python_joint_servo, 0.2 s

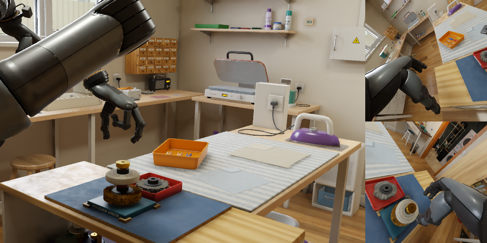R joints 120 62 -110 108 97 -100 141, 569 -227 1050, -1 1 -100, 12 -99 -1, 59, tips 17 9 124, 27 85 125, 6 84 125, -13 40 66. L joints 90 51 -50 99 69 -98 62, 617 75 1192, 0 0 -100, -100 0 0, 96, tips 17 13 122, 29 -106 123, 6 -107 125, -18 -107 121. Torso joints 592. Camera -351 -668 1291, 94 29 -19, 30 -95 4
right.servo_j([2.088, 1.090, -1.911, 1.886, 1.685, -1.751, 2.466])
right.gripper.move(0.059)
right.move_thumb(0.017, 0.009, 0.124)
right.move_index(0.027, 0.085, 0.125)
right.move_middle(0.006, 0.084, 0.125)
right.move_ring(-0.013, 0.040, 0.066)
left.servo_j([1.565, 0.892, -0.871, 1.735, 1.208, -1.712, 1.080])
left.gripper.move(0.096)
left.move_thumb(0.017, 0.013, 0.122)
left.move_index(0.029, -0.106, 0.123)
left.move_middle(0.006, -0.107, 0.125)
left.move_ring(-0.018, -0.107, 0.121)
torso.move(0.592)

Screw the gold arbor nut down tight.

right.servo_j([2.166, 1.190, -1.882, 1.992, 1.671, -1.779, 2.341])
right.gripper.move(0.080)
right.move_thumb(0.017, -0.001, 0.124)
right.move_index(0.028, 0.095, 0.125)
right.move_middle(0.006, 0.095, 0.125)
left.servo_j([1.565, 0.892, -0.871, 1.735, 1.207, -1.711, 1.080])
